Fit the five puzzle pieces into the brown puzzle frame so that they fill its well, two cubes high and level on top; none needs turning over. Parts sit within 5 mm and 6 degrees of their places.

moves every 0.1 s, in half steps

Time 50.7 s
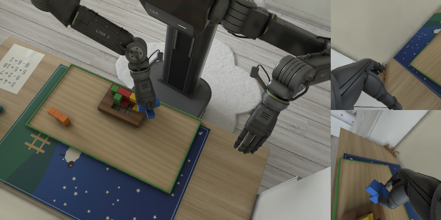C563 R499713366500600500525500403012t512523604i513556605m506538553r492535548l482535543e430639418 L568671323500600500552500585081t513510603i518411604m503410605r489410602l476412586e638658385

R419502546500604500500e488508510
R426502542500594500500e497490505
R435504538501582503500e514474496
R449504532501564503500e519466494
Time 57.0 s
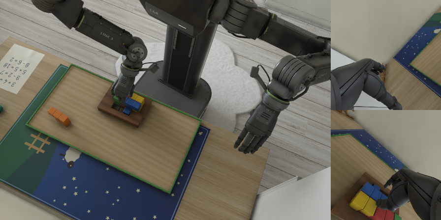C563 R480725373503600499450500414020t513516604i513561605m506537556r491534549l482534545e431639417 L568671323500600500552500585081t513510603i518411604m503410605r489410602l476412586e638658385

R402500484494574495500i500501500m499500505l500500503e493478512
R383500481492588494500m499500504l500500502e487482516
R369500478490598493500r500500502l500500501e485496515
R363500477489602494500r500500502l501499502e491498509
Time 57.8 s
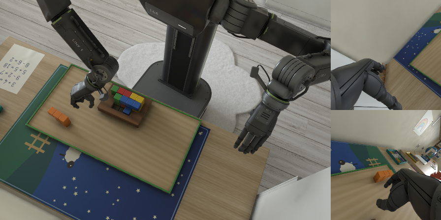C563 R441725365501599485400501499020t513517604i513562605m505536562r491533555l482533550e428634422 L568671323500600500552500585081t513510603i518411604m503410605r489410602l476412586e638658385

R383500481489592503500e518528474
R399502485491578504500e524532467
R424506489491558504500e525534466
R447510493494540503500e519538472
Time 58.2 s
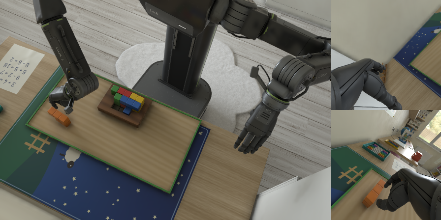C563 R423725361491598481410500543020t513517604i513562605m505536562r491533555l482533550e429636419 L568671323500600500552500585081t513510603i518411604m503410605r489410602l476412586e638658385

R470516498496524503500e516542474
R486520501
R494516503
R497510505499502502500
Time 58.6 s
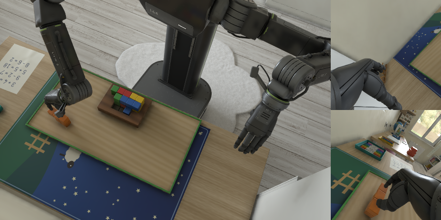C563 R419727360489598481415500552020t513517604i513562605m505536562r491533555l482533550e430639418 L568671323500600500552500585081t513510603i518411604m503410605r489410602l476412586e638658385

hold
hold
hold
Rt500499501i500501501m500501501
Rt500494501i501508501m500499508r500499504l500500501
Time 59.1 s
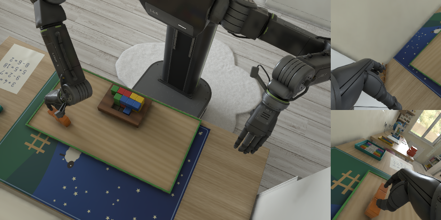C563 R419728361488597481415500553021t513516604i513563606m505536562r491533555l482533550e430639418 L568671323500600500552500585081t513510603i518411604m503410605r489410602l476412586e638658385

Rt500484502i502517501m499510528r499502522l501498512
Rt500478500i502522499m498535540r497524543l499508532
Rt500480498i504518498m499547533r498548541l494535539
Rt500488497m500539514r499549523l493552524
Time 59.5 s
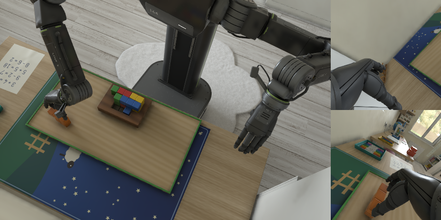C563 R419728361488597481415500553067t513495605i515585605m503565603r490554598l481541583e430639418 L568671323500600500552500585081t513510603i518411604m503410605r489410602l476412586e638658385

Rm500521501r500530506l495543505
Rm500511499r500514499l499522495
Rr500508498l501508496
hold
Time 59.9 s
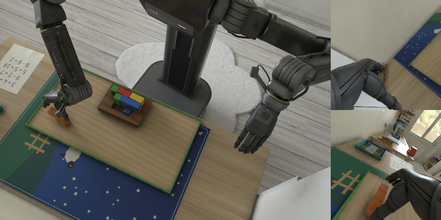C563 R419728361488597481415500553081t513490603i517587605m503588605r489587603l476584587e430639418 L568671323500600500552500585081t513510603i518411604m503410605r489410602l476412586e638658385

Rr500503499
Rm500501500l500501500
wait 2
Rl500501499
Rl499502499
hold
Rl500500501
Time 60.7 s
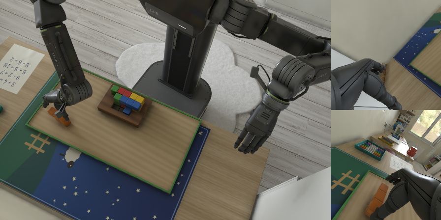C563 R419728361488597481415500553081t513490603i517587605m503590605r489590602l476588586e430639418 L568671323500600500552500585081t513510603i518411604m503410605r489410602l476412586e638658385

Rl501500500
hold
Rl500501499
hold
hold
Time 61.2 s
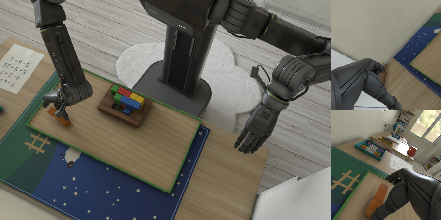C563 R419728361488597481415500553081t513490603i517587605m503590605r489590602l477586587e430639418 L568671323500600500552500585081t513510603i518411604m503410605r489410602l476412586e638658385

hold
hold
R500504504
R500508504
R500514504
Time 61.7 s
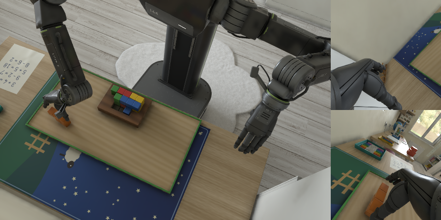C563 R419729360488597481415500553081t513490603i517587605m503590605r489590602l477585587e430639418 L568671323500600500552500585081t513510603i518411604m503410605r489410602l476412586e638658385

R500518504
R500522504
R500522504
R500520504
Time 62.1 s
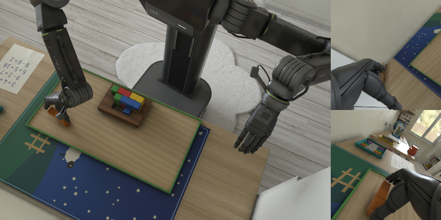C563 R419732360488597481415500553081t513490603i517587605m503590605r489590602l477586587e430642417 L568671323500600500552500585081t513510603i518411604m503410605r489410602l476412586e638658385

R500514504
R500508504
hold
hold
Rt500507501i500497500m500497500r500496500l499497502
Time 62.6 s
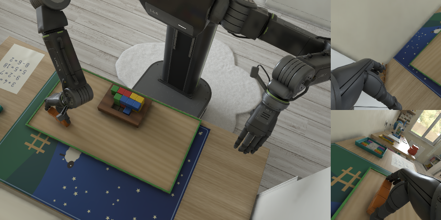C563 R419733360488597481415500553081t513490603i517587605m503590605r489590602l477586587e431643417 L568671323500600500552500585081t513510603i518411604m503410605r489410602l476412586e638658385

Rt500510501i500495500m500495500r500494500l500495502
Ri500496500m500494500r500494500l500496502
Rt500502501i500503499m500494500r500494500l500498501
Rm500494500r500494500l500497501
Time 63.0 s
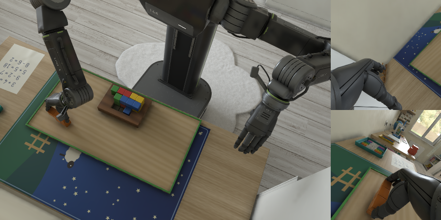C563 R419733360488597481415500553076t513495604i517584606m503583605r489583602l477582589e431643417 L568671323500600500552500585081t513510603i518411604m503410605r489410602l476412586e638658385

Rm500495500r500494500l500498501
Rt500504501m500500501r500499500
Rt500509501i500499500m500499500l500501500
R500502504t500512501i500498500m500498500
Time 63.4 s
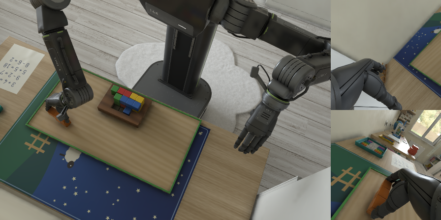C563 R419733360488597481415500553075t513496604i517584606m503582605r489579602l477580590e431643417 L568671323500600500552500585081t513510603i518411604m503410605r489410602l476412586e638658385

Ri500498501m500496500
hold
hold
R500496504t500508501i500497501
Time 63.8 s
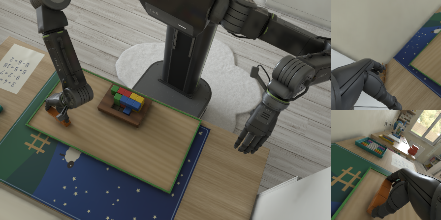C563 R419733360488597481415500553074t513497604i517585606m503583605r489579602l477580590e431643417 L568671323500600500552500585081t513510603i518411604m503410605r489410602l476412586e638658385

R502486505m500495500
R502462505500496500500
R503436506500492500500
R510416507500480500500e501456512
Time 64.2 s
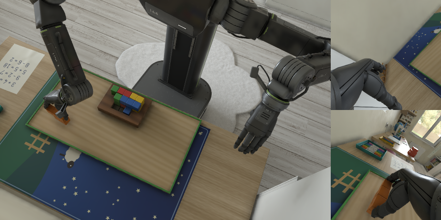C563 R420727360489597481414500550074t513497604i517585606m503583605r489579602l477580590e430640418 L568671323500600500552500585081t513510603i518411604m503410605r489410602l476412586e638658385

R518410509500468500500e499446520
R528424510500450500500e496446525
R538446513500432500500e492456528
R547470514500416500500
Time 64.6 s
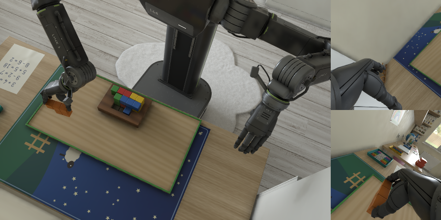C563 R424715361495597478403500523074t513497604i517585606m503583605r489579602l477580590e428628424 L568671323500600500552500585081t513510603i518411604m503410605r489410602l476412586e638658385

R555486515500406500500e465500540
R560496516500400500500t499508501e446530551
R561500517500396500500e432556561
R560502516498396499500e425578569
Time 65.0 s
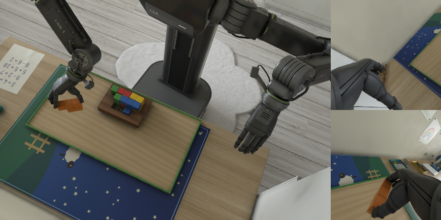C563 R434714363507598479405500468074t512497604i517585606m503583605r489579602l477580590e420628434 L568671323500600500552500585081t513510603i518411604m503410605r489410602l476412586e638659385

R558500515498396499500e435576567
R558500515498396499500e451562558
R558500515498394499500e464550551
R561502514498394499500
